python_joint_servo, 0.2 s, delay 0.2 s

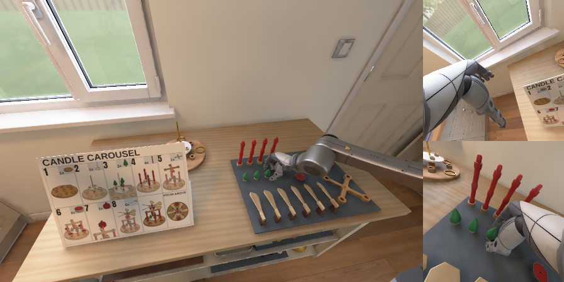R joints 20 77 -34 112 -124 42 -131, 533 -330 814, 3 24 -97, 100 -1 3, 22, tips 14 24 134, 16 77 136, 7 47 80, -11 43 71. L joints 61 123 -37 129 100 -71 51, 455 481 1227, 0 -1 -100, -97 -26 0, 104, tips 9 10 133, 25 -112 135, 6 -113 135, -11 -113 131. Torso joints 681. Base. Camera 136 -14 1388, 74 -12 -66, -16 -99 0
right.servo_j([0.341, 1.352, -0.599, 1.956, -2.160, 0.734, -2.293])
right.gripper.move(0.022)
right.move_thumb(0.014, 0.024, 0.134)
right.move_index(0.016, 0.077, 0.136)
right.move_middle(0.007, 0.047, 0.080)
right.move_ring(-0.011, 0.043, 0.071)
left.servo_j([1.073, 2.148, -0.642, 2.258, 1.738, -1.231, 0.896])
left.gripper.move(0.104)
left.move_thumb(0.009, 0.010, 0.133)
left.move_index(0.025, -0.112, 0.135)
left.move_middle(0.006, -0.113, 0.135)
left.move_ring(-0.011, -0.113, 0.131)
torso.move(0.681)
base.move(0.000, 0.000, 0.000)

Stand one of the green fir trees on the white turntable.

right.gripper.move(0.012)
right.move_thumb(0.016, 0.030, 0.134)
right.move_index(0.016, 0.068, 0.136)
right.move_middle(0.007, 0.047, 0.081)
right.move_ring(-0.011, 0.043, 0.072)
